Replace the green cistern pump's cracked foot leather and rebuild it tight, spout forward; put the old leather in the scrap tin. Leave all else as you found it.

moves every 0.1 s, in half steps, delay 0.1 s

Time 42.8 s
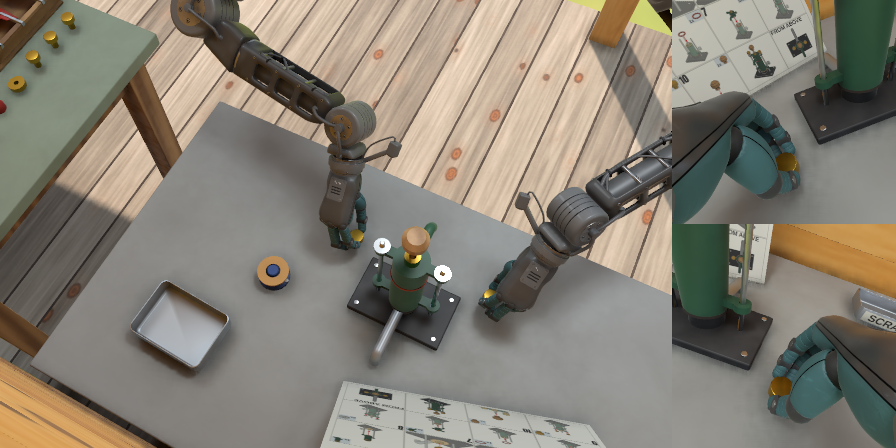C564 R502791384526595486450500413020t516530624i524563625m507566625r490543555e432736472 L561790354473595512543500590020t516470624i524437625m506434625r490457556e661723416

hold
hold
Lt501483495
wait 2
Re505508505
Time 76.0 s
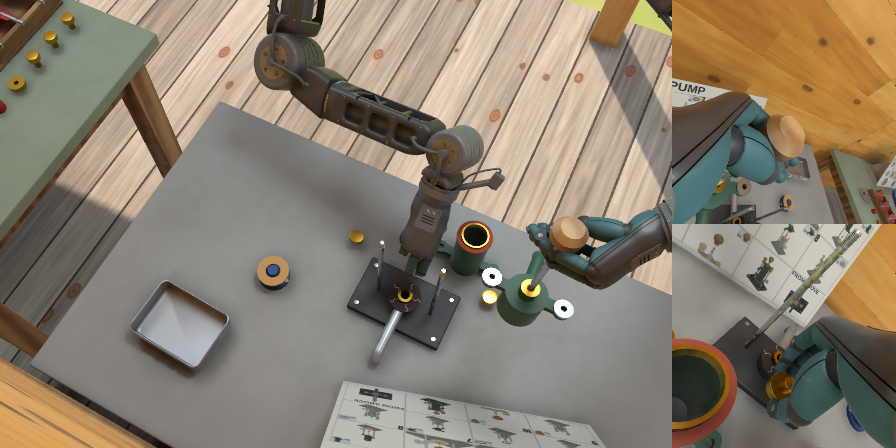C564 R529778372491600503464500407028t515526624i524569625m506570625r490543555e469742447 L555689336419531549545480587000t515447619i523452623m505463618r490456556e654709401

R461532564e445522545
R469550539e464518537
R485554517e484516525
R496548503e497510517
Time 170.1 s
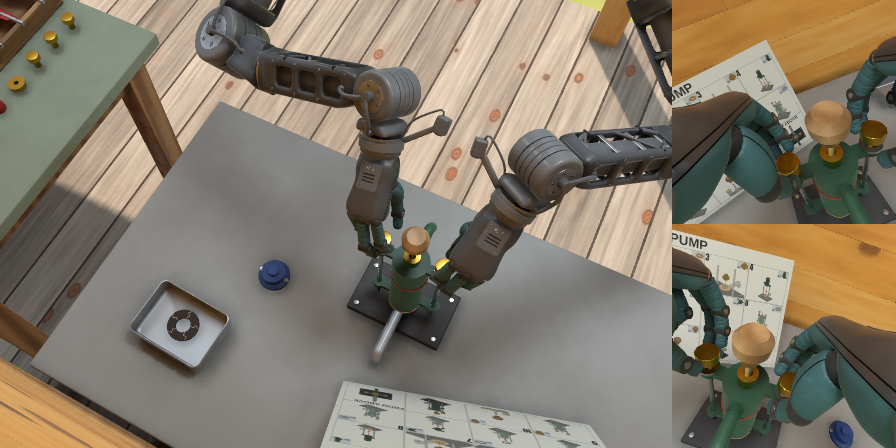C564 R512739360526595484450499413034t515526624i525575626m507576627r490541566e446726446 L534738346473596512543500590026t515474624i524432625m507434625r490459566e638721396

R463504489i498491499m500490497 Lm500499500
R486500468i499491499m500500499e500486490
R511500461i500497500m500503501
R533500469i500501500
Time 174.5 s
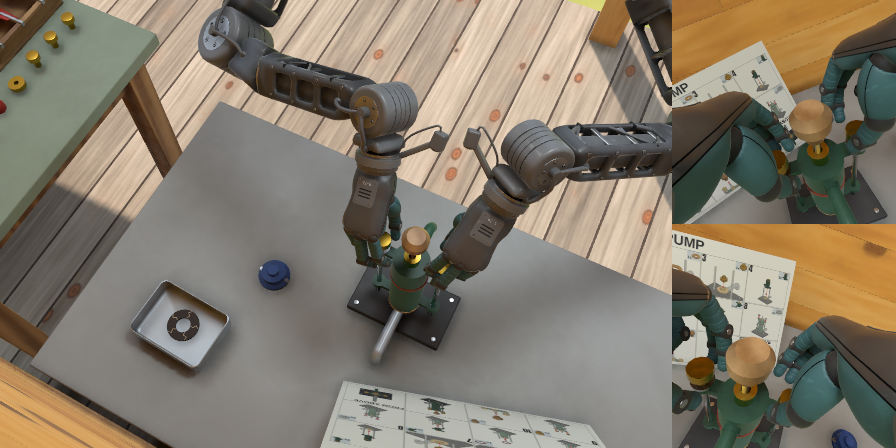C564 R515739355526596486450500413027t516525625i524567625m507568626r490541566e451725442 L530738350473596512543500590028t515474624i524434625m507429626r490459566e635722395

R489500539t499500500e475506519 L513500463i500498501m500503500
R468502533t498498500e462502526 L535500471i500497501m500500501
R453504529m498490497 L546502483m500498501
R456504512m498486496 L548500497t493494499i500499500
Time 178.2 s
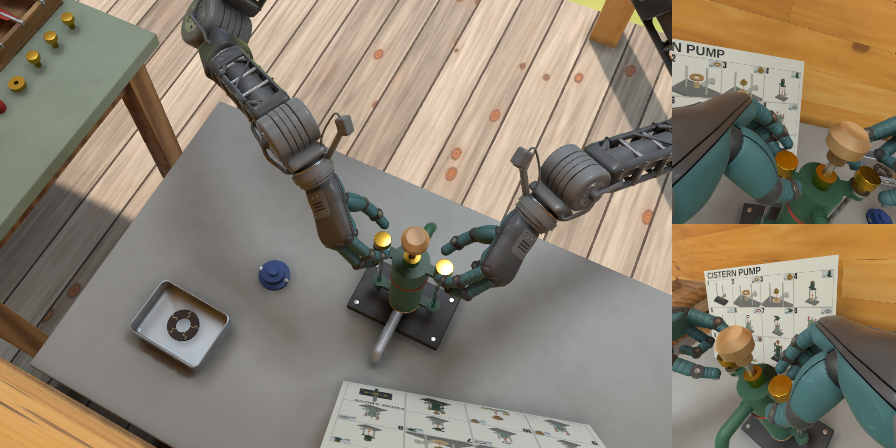C564 R510740358573568500494507400036t515521624i523572625m506573625r490541566e439735461 L535739347422562508513503599036t515479624i524428625m506427625r490459566e652732415

R498506498495476472500 L502504502505486526500
R497504496495478474500 L502504502504488522500
R497504496496482476500 L502502500503492516500
R500502498496484480500 L500502500
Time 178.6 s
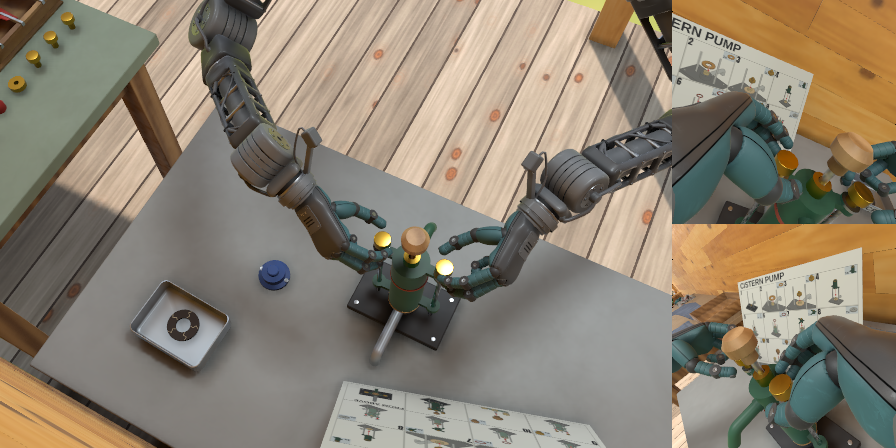C564 R510741358584553510511503401036t515521624i523572625m506573625r490541566e442738461 L535740347412547503503501600036t515479624i524428625m506427625r490459566e652738421

R500502498497490486500 L500500500500498502500
R500500498500494492500e503500495
hold
R498500500
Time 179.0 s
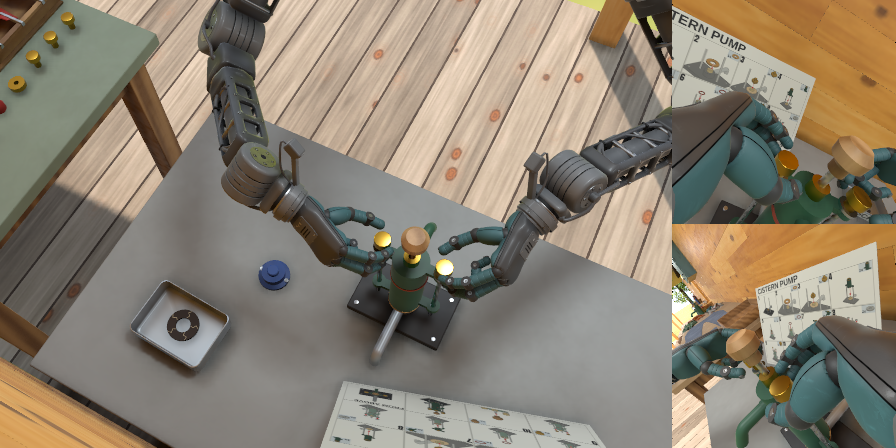C564 R510740358588545516517500402036t515521624i523572625m506573625r490541566e444739460 L535740347411546502502500600036t515479624i524428625m506427625r490459566e652739421

hold
hold
R499500504 L500500502
R495500507 L501500506
R491500508 L501500508
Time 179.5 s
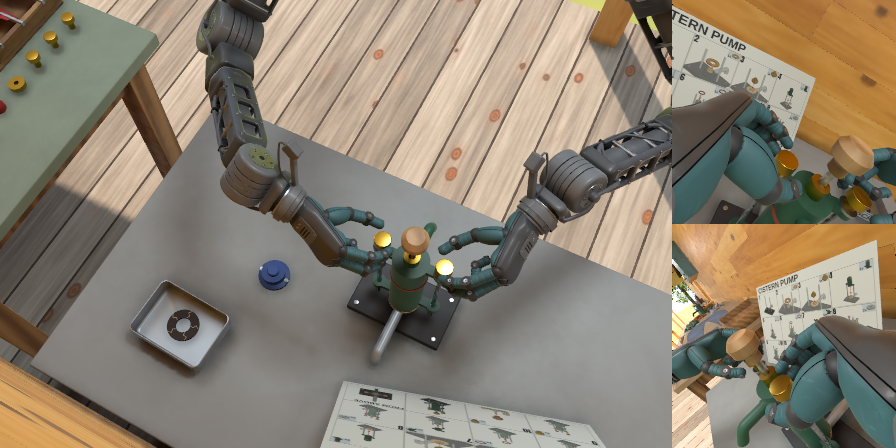C564 R510740358588545516517500402036t515521624i523572625m506573625r490541566e443739460 L535740347411546502502500600037t515479624i524428625m506427625r490459566e652739422

R493500507 L501500508
hold
R498500502i500499500m500498500 Lm501503499
R498500502t500505500i500501500m500499500 Lt500495500m500502499
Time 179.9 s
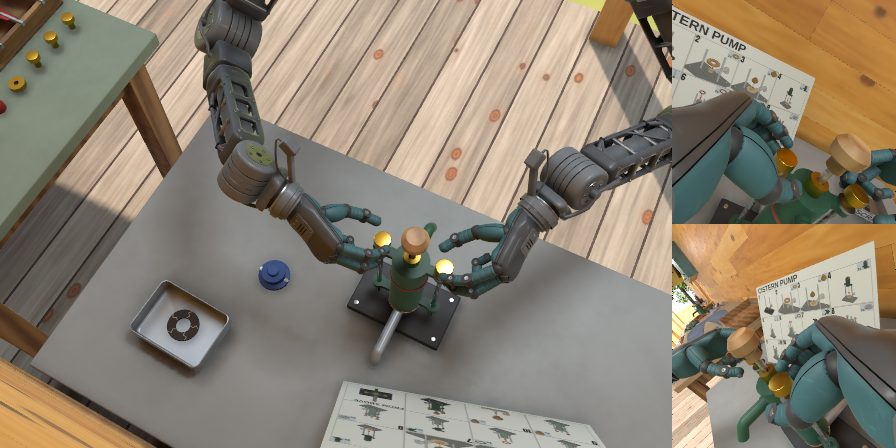C564 R509740359588545516517500402038t515521624i524574625m506574625r490541566e443739461 L535739348411546502502500600038t515479624i524427625m506425626r490459566e652739422

Lm500501499
hold
Rt500503500m500499499 Lt500496500m500501500
Rt500503500 Lt500496500m500501500
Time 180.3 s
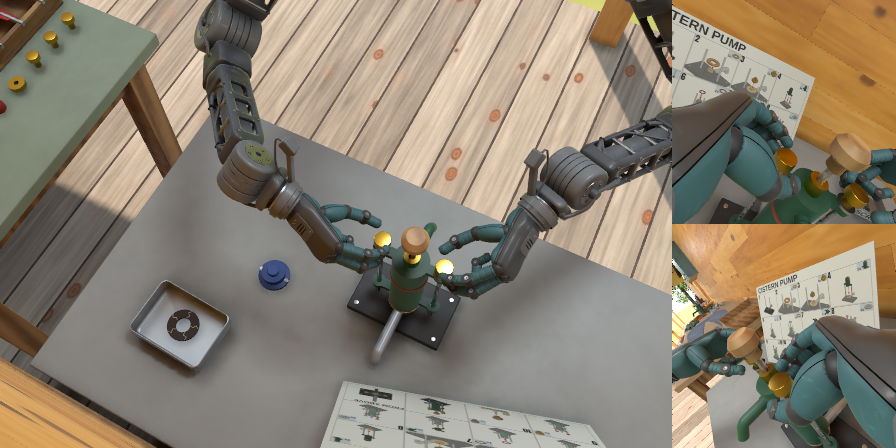C564 R509740359588545516517500402034t515526624i524575625m506575626r490541566e442739461 L535739348411546502502500600033t515474624i524426625m506424625r490459566e652739422

hold
Rt500503500m500499500 Lt500497500m500501500
Rt500503500m501500500 Lt500497500
Lt500497500
Rt500498500m500499500 Lt500497500
Rt500508497i500495499m499494498r500500499 Lt500497500
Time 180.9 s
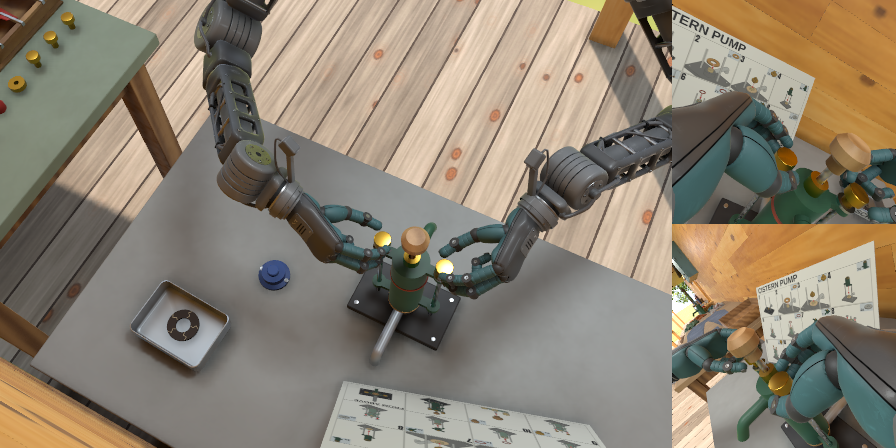C564 R509740359588545516517500402030t516530624i524575625m507575625r490541566e442739461 L535739348411546502502500600028t515468624i524426626m506424626r490459566e652739422

Rt502523491i499487497m499487496r500500497 Lt500497500
Rt504536483i498480495m499480493 Lt500497500
Rt505532483i498480495m499480493r500500497 Lt500497500
Rt505532483m500479492r500500497 Lt500497500
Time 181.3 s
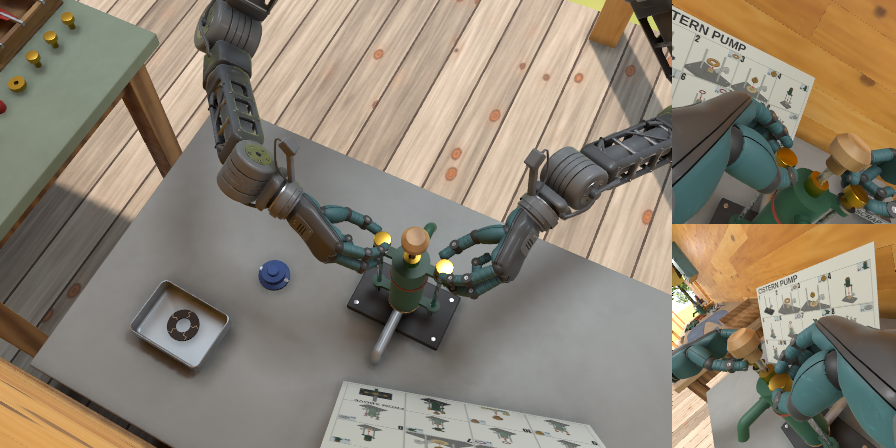C564 R509740359588545515517500402016t515539621i524567624m505572625r490541563e442739461 L535739348411546502502500600025t515465624i524426626m506424626r490459566e652739422

Rt506532483m500478492 Lt500497500
Rt506533482i497484495m500477491r500500497 Lt501487495i499508499m500509498r500500499
Ri497483495r500501497 Lt503472486i498517496m500517494r500500497
R500502502500502500500t506533481m499476491 L500502502500504500500t506461476i497523493m499523491
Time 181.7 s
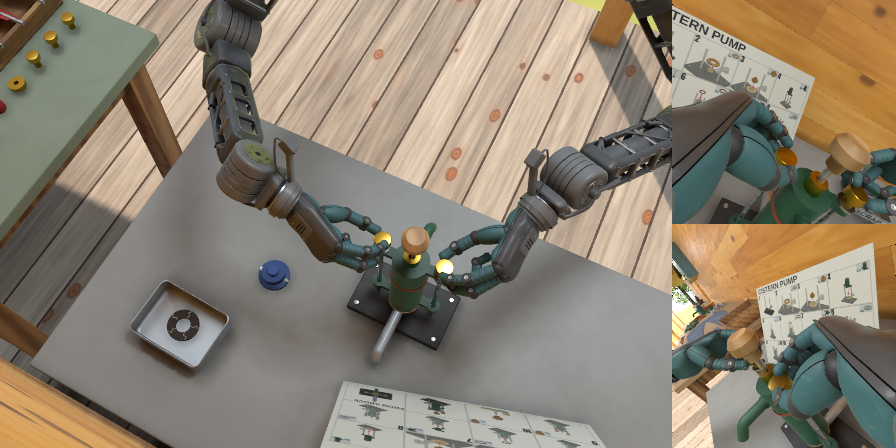C564 R509740359588545515517500401016t515539622i524567625m506572625r490541559e442739461 L535739348411546502502501600021t515462624i524428625m506425626r490459565e652739422

R501502504500516500500 L500502500502518500500t506462477r500500497
R503502506502530502500r500501498 L501502496502532500500i497515495m499525490r500500497
R503504507502538502500 L503504493502538500500t507464479
R503504507502540500500 L502504491502538500500r500500497e500464467
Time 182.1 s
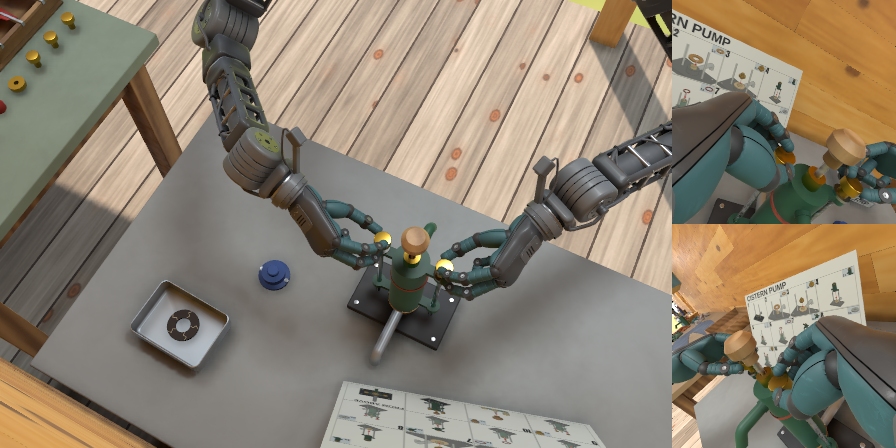C564 R509740360589546500500500400015t515539622i525567625m506572625r490542557e439741468 L535739348413545518521501598016t514460623i524433624m505425625r490459561e657729416

R503504507502540498500 L502504491502538498500e479498477
R503504506500540500500 L500504492502540500500t507463478r500499497
R505504505500542500500 L499504492502540500500
R505504503502542500500 L499504494502540500500
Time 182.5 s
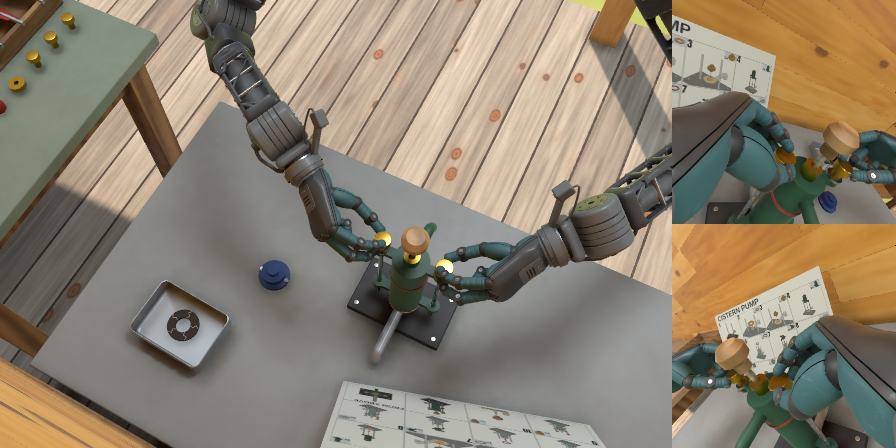C564 R510740360585546475472499404015t514540621i525567625m506572625r490542556e440745475 L536739348421545541546501589016t514460623i524433624m505425625r490459558e651730411

R505504503502542498500 L497504494502542498500m500524491r500499498
R504504501502542500500t508532482i496482493m500475489r500501499 L497502494502542498500
R504504501502542500500 L495502495502542498500
R504504499502542500500 L495502495502542498500
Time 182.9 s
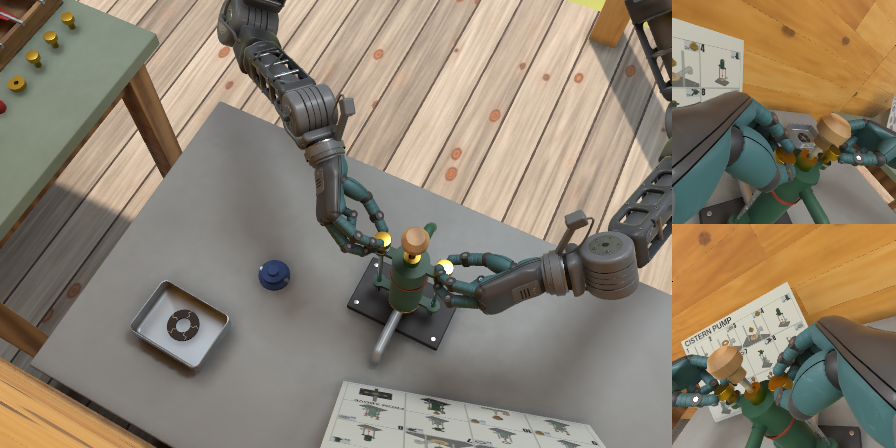C564 R510740361575546453447500415014t514540621i524567625m507571625r490543555e452755480 L536739347436545562569501572016t514460623i524433624m505425625r490458556e640731404

R506504499500542498500 L495502495502542498500
R506504499500540498500e579530507 L493502497502538500500
R506504497502528500500 L496502499502526500500
hold
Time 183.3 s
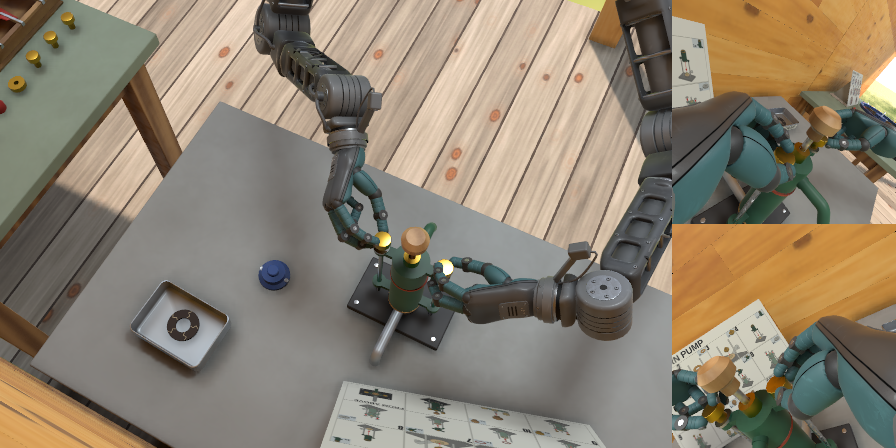C564 R511740361561545435428500431012t512541621i524566625m508570625r490543555e466761482 L536739346452545575585501553016t514460623i523434624m505425625r490458556e629729397

L496502503
Rt511531483
Rt509524489i498487496m498483493 Lt505471485i499511497m501519494r500499500
Rt503508497i499495499m499494498 Lt501490496i499504499m500507498r500499500
Rt500499500i500501500m500501500 Lt500501500i500499500m500499500r500501500
Rt500497500i500504500m500503500 Lt500503500i500496500m499497500r500501500
Rt500496500i500506500m501506500 Lt500504500i500494500m500495500
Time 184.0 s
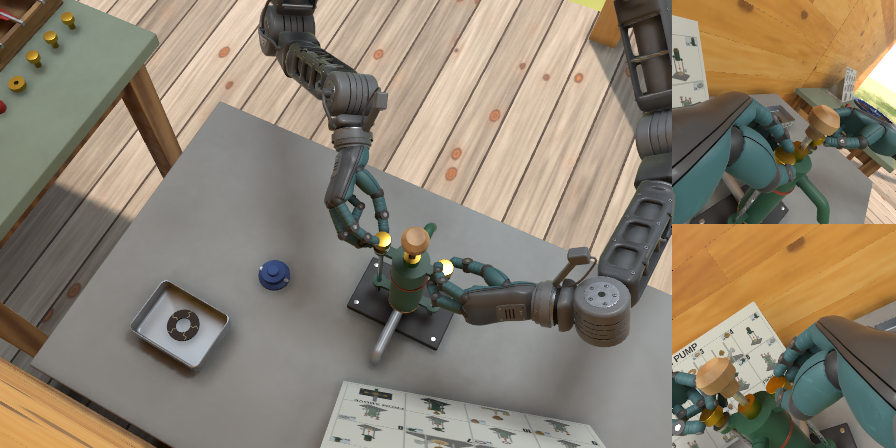C564 R511740361561546435427500432014t512539621i524566625m508570625r490543555e467762482 L536739346453545576585501552019t514463624i524434624m505424625r490458556e628729397

Rt502483502i500512500m500510500r500498504 Lt501518500i500487501m501491500r500501504
Rt503480502i500512500m499506500r500497506 L498502502500500498500t501518500i500485501m501493500r500502506
Rt503480502i500507500m498499500r500498508 Lt501514500i499486501m501500500r500502506
Rt501493501i500498500 Lt500505501i500497501m501506501r500501506
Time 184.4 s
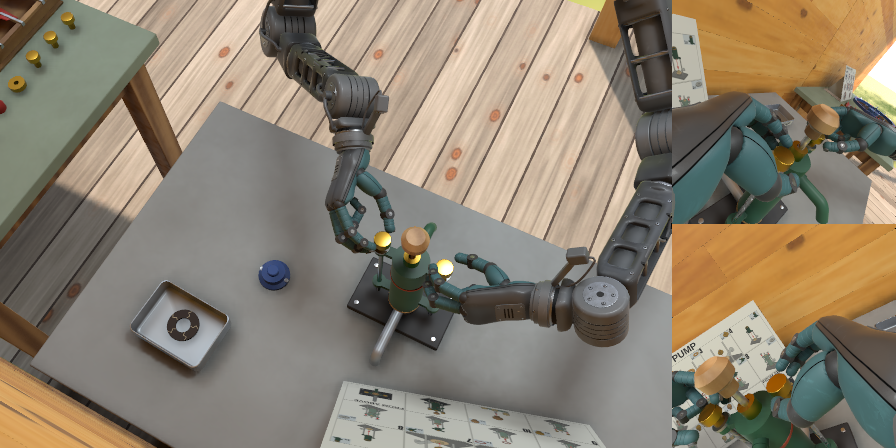C564 R511740360561546435427500432042t514522623i524579625m507579625r490541560e467762482 L536740347454545576585500552046t515478624i524420625m505415625r490460560e628729397

Rt500500501r500500505 Lt500501501i500506501m501509501
Rt500503501i500495501 Li500509500m501507500r500500503
hold
Ri500499500 Lm500504499
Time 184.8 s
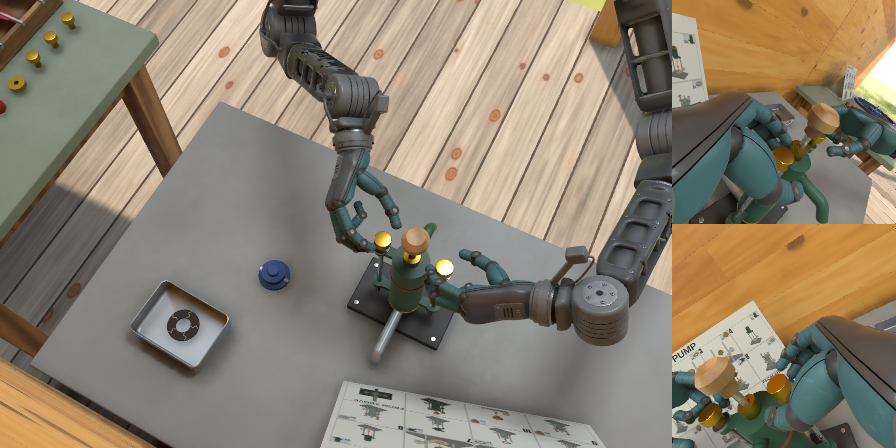C564 R511740360560546435427500432041t515519624i524575625m506575625r490541566e467762482 L536739347454545576585500552043t515481625i524424625m507423626r490460565e628729397

Ri500499500 Li501500500m500502500
R500500498500496500500t501508499i499495499m500496499r500500499 L502500500500496500500t501490498i500505499m500506498
R498500498500490500500t500501500i500499500m500499500r500499500 L502500500500490500500t502475494i499512498m499513497r500499498
R495500497500480500500t501512498i499494499m500494499r500500499e452482495 L502502500500480500500t504464487i498518496m499519494r500500497
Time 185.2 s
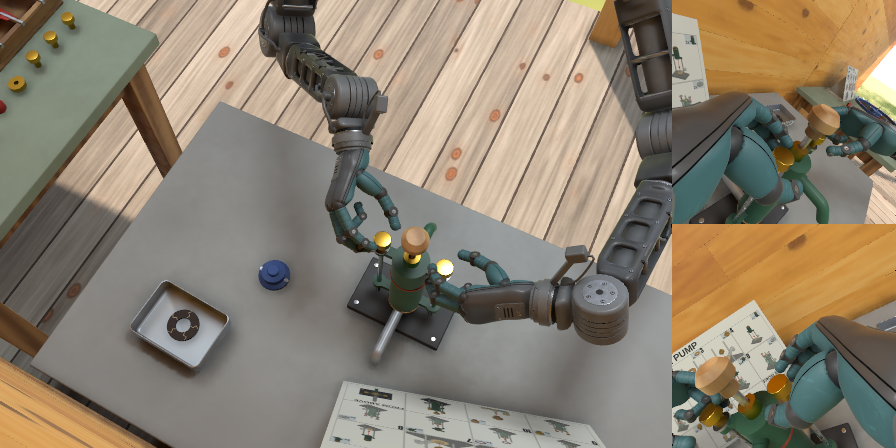C564 R511740360563546437429500430034t515523624i523571625m506572625r490540565e465761482 L536739347451545575584500555030t516472623i524428625m507425625r490460565e629729397

R497502494500470500500t500498500i500501500m500500501r500500501 L504502501500472500500t502475491i498514497m499516495r500500497
R497502493500464500500 L507502503500464500500t499516503i500495501m500501500r500500502
R497500493500462500500 L506502501500460500500t499520504i500489502
R495498493500462500500m500501500 L504504501502460498500t500522504i500487503
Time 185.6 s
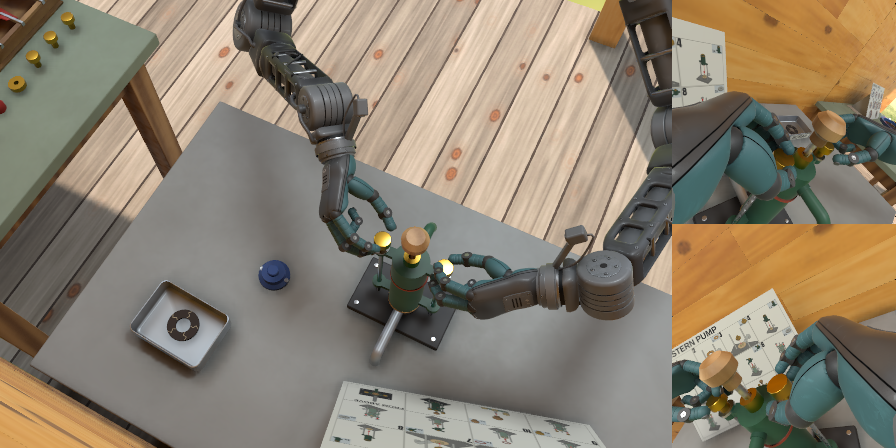C564 R510740359576546453447500415035t515522624i523572625m506572626r490540566e451754479 L536739347435545561569501572029t515473623i524432625m506426626r490460565e639732404

R495500493500460500500 L503504504502460498500t500509502i500491502e557492532
R495500493500462500500 L501500504500462500500t500499500i500499500
R493500493500466500500 L501498504498466502500t500495499i500503499m500502500
R495500495500476500500e466462480 L501500504500476502500
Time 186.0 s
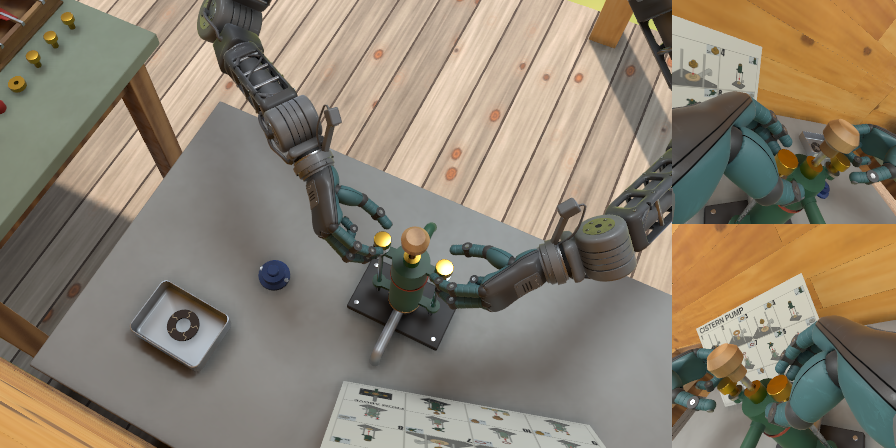C564 R510740359585546474471500404036t515521624i523572625m506572625r490540566e439744474 L535739346422546542547500588039t515481625i523425626m506428625r490460566e650730410

R497500496500484500500 L500500502500486500500m501500500
L500500500500494500500i500501500
hold
hold
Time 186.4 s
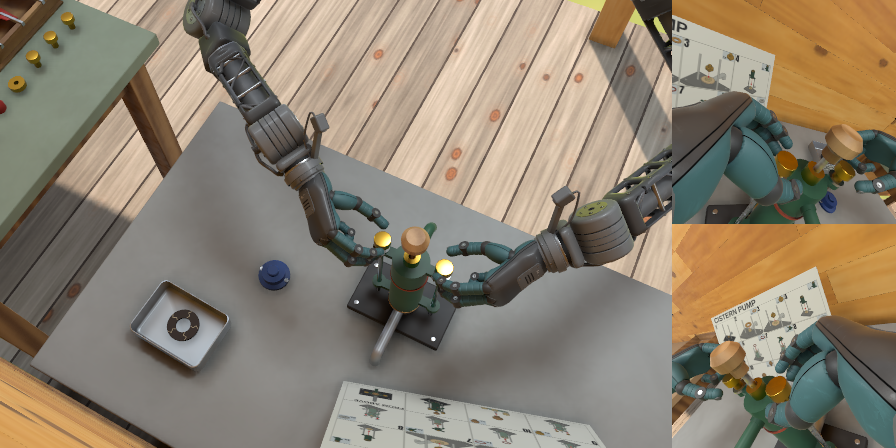C564 R509740358587546480478500402036t515521624i523572625m506572625r490540566e436741472 L535739346419545537541500591036t515479624i523427625m507428625r490460566e652729411

Lm499500500
L500500502
R500500502 L503500506
R503500506 L506500509
R504500509 L505502507
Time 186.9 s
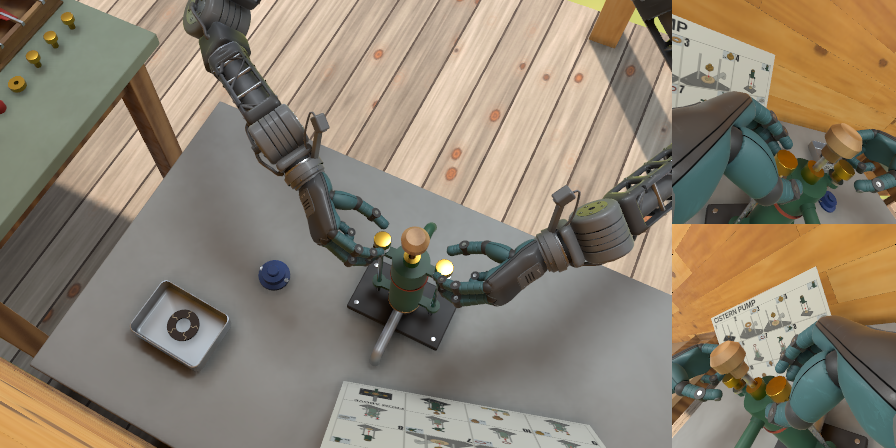C564 R509740359587546480478500402036t515521624i523572625m506572625r490540566e436741472 L536739347419545537541500591037t515479624i523427625m506426626r490460566e653729412

R506502509
R503502506 Li500502500
Lm500504499
Rt500505500i500501500 Lt500496500i500501500m500502499
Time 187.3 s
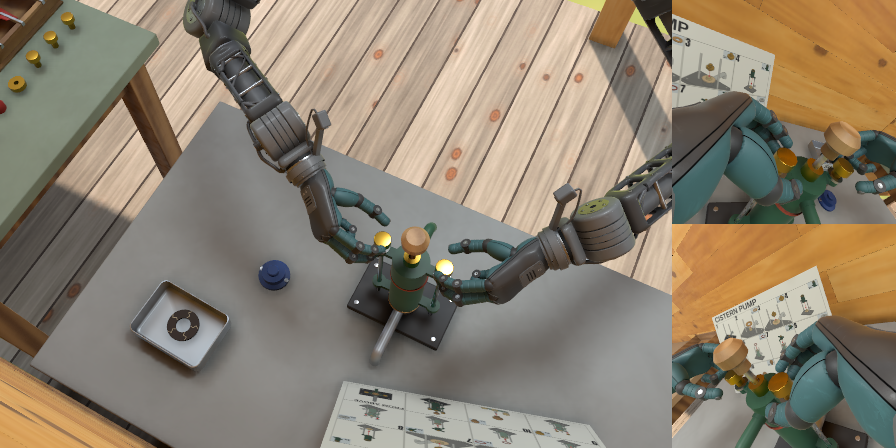C564 R510740360587546480478500403037t515521624i523573625m506573625r490540566e436741473 L536739347419545537541500591038t515479624i524426626m506425626r490460566e653729412

hold
Lm500501499
Rt500504500 Lt500497501
Li500501500m500501500
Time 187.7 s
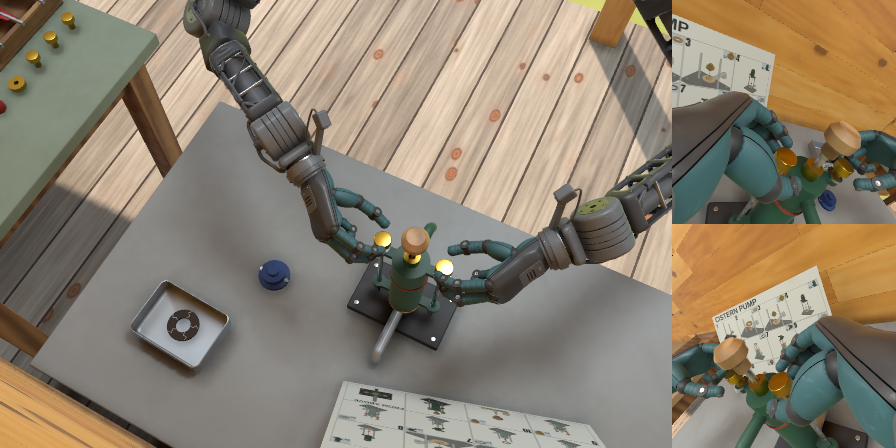C564 R510740360587546480478500403032t515527624i524574625m506573625r490540566e436741473 L536739348419545537541500591035t515475624i524426626m506424625r490460566e653729412

Rt500503500 Lt500497500
Rt500503500 Lt500495500m500501500
Lt500495500m500501500
Rt499503500 Lt500496500
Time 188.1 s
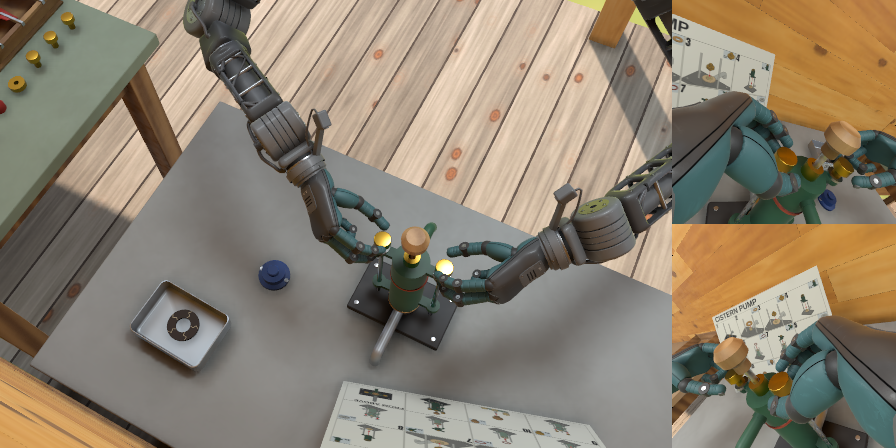C564 R510740360587546480478500403029t516530624i524574625m506573626r490540566e436741473 L536739348419545537541500591031t515470625i524426626m506424626r490460566e653729412

Lt500495500
Rt500502500 Lt500495500
Rt500502500
Rt501507498i500495500m500495499r500500499 Lt500495500
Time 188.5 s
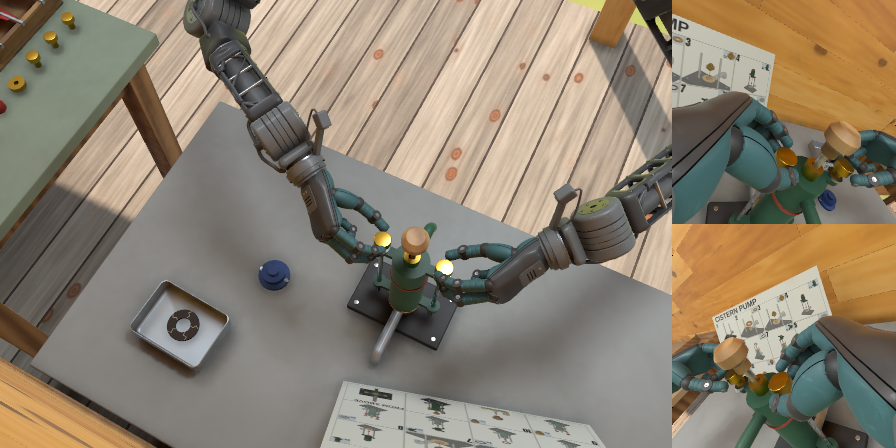C564 R510740360587546480478500403026t515533624i524574625m506573626r490540566e436741473 L536740348419545537541500591025t515465625i524426626m506424626r490460566e653729412

Rt502521492i499488498m500487496r500500497 Lt500495500
Rt504533483i498481495m499481493 Lt500497500
Rt504533483i498481495m499481493r500500497 Lt501485494i499510498m500509497r500500499
Rt505533482i498481494m499480492r500500497 Lt503470484i498518495m499517494r500500497
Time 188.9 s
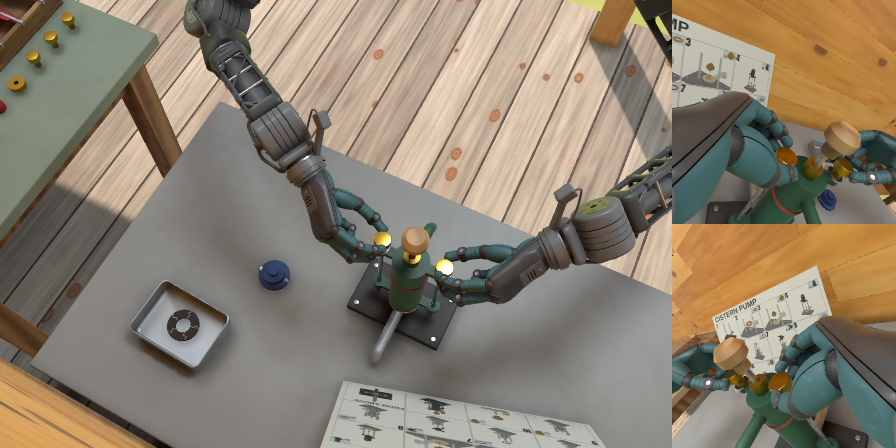C564 R510740360587546480478500403020t515537623i524572625m506572625r490540563e436741473 L536739348419545537542500591023t515462625i524426626m506424626r490460566e653729412

Rt506534481i498480494m500479492 Lt506460475i497525492m499523491
R502502502500502500500t506535480i497478493m500477491r500500497 Li497522494r500500497
R503504504502514500500t507536480i497485496m500476490r500501497 L501502496500512498500i497516495m500524491r500500497
R503504506502526500500 L501502494502526498500
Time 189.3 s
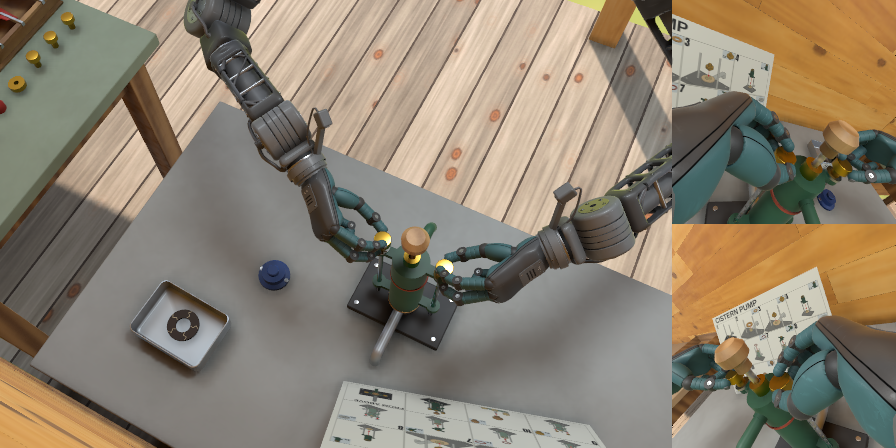C564 R510740360586546477474499403016t514538622i525566624m506572625r490541560e437742474 L536739348420546539544501590016t515460624i525433625m506425625r490459562e652729412

R505504505502532500500m499475490r500501497 L500502492502532500500r500500497
R505504503502534500500 L499502492502534500500
R503504504502534500500m499473488r500501498 L499502494502534500500r500499497
R502504502502536500500 L499502494502534498500
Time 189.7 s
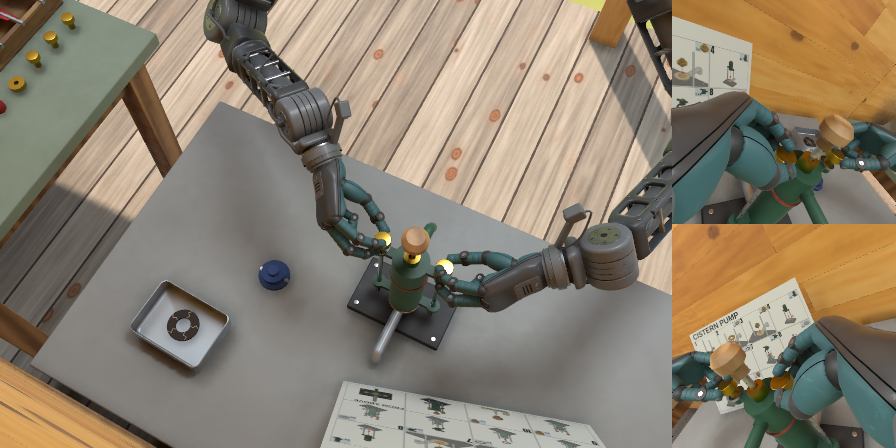C564 R511740361579546459454499411015t512540622i525566625m505574627r490542557e446751478 L537739347431545557564500577016t515460624i524433624m507425625r490459559e643732406

R500504502502536498500t510533482i496484494m500471487r500501499 L497502494500534498500
R502506500500536498500 L497502494500534498500r500499498
R502506500500536500500 L495502495502534500500
R502504500502536500500e568526505 L495502497502534500500
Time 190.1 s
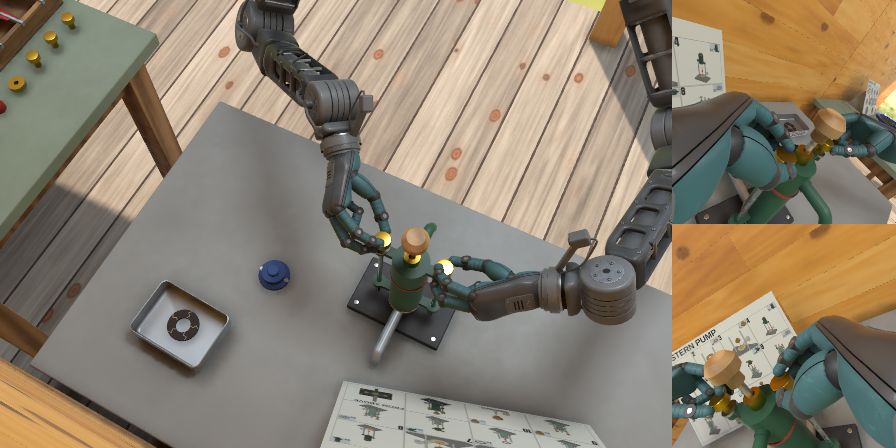C564 R512740361567545441434499424015t511540621i525567625m506574626r490543556e459759481 L537739346446545571580501560016t515460624i524433624m507425625r490458556e633730400

R500504498502524500500 L496502499502522498500
Rt512531483i496483493
hold
L498502502
R500500500500500500500 L500500500500500500500
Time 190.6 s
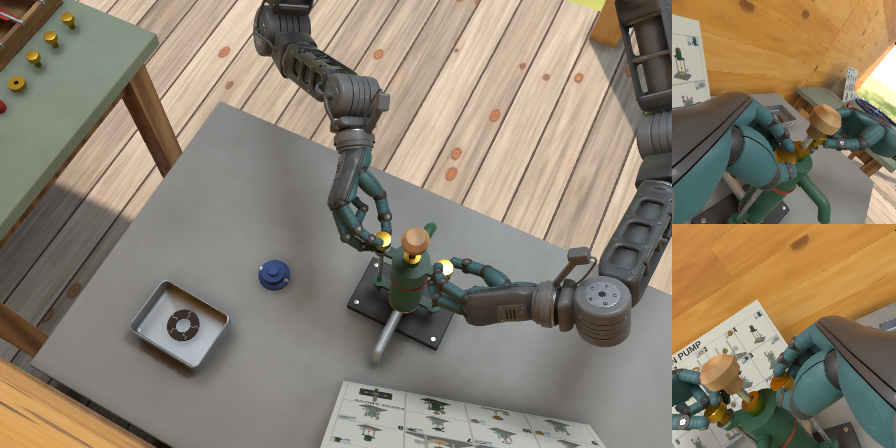C564 R512740361562545436428499431015t511541621i524567625m506574626r490543556e464760481 L537739346453545575585501553016t515460624i524433624m507425624r490458556e628729397

Rt514531483m499471486
hold
hold
hold
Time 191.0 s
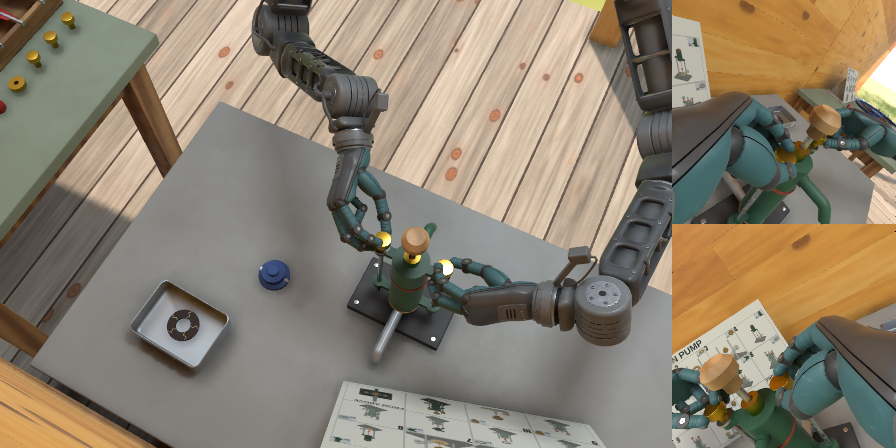C564 R512740361562545436429499430015t512541621i524567625m509573626r490543556e463760481 L537739346452545575585501553016t516460624i524433624m507425624r490458556e629729397

hold
R500500500500500500500t514531483i496481493m496471486 L500500500500500500500
hold
hold
hold
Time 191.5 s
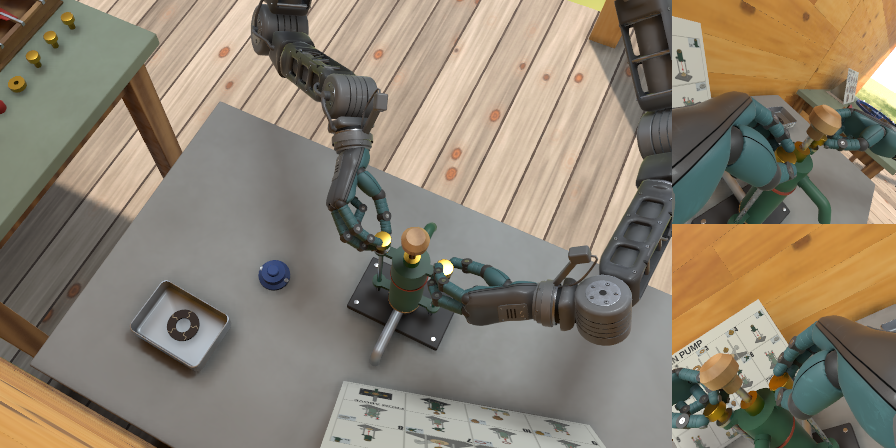C564 R512740361563545436429499429015t513540621i524567625m509573626r490543556e463760482 L537739346451545575584502554016t516460624i524433624m506425624r490458556e629729397

Rt513527486i497484494m497475488 Lt505466481i498513496m499520494r500499500
Rt506512496i499493498m498489497 Lt502485494i499505499m500509498
Rt500499500i500501500m500501500 Lt500501500i500499500m500499500r500501500
Rt500497500i500503500m500503500 Lt500503500i500497500m500497500r500501500
Rt500495500i500505500m501504500 Lt500504500i500495500m500496500
Rt502484502i499510500m500507499r500499504 Lt500518500i500488501m500491500r500501504
